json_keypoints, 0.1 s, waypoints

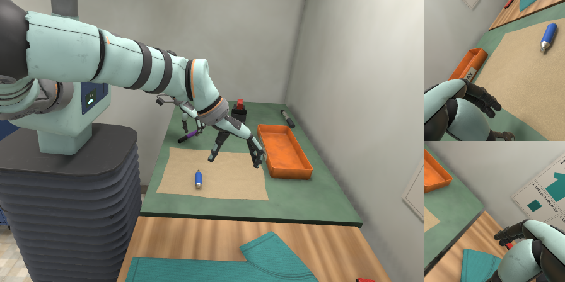R 505 -243 1038, 0 0 -100, 100 0 0, 81, tips 13 -10 103, 18 89 104, 3 90 105. L 373 157 893, 1 -1 -100, -94 35 -1, 33, tips 13 -17 105, 18 -62 106, 3 -62 106. Base. Camera 455 -740 1357, 0 87 -49, 100 4 6
{"right": {"points": [505.0, -242.7, 1157.7, 454.6, -242.6, 1037.8, 555.2, -242.7, 1037.7], "thumb": [12.6, -10.3, 103.3], "index": [17.8, 89.0, 104.3], "middle": [3.4, 89.6, 105.3]}, "left": {"points": [371.9, 157.9, 1012.9, 348.4, 166.0, 892.6, 398.2, 147.6, 893.3], "thumb": [12.9, -16.5, 104.6], "index": [18.0, -62.2, 105.8], "middle": [3.1, -62.0, 105.8]}, "base": [0.0, 0.0, 0.000]}

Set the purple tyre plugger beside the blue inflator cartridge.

{"right": {"points": [505.0, -243.0, 1157.5, 454.6, -242.9, 1037.5, 555.2, -243.0, 1037.5]}, "left": {"points": [356.4, 231.9, 1015.4, 334.0, 243.8, 895.1, 380.8, 218.3, 895.7], "thumb": [13.0, -17.3, 104.7], "index": [17.9, -62.3, 105.8], "middle": [3.2, -62.1, 105.7]}, "base": [0.1, -0.1, 0.000]}
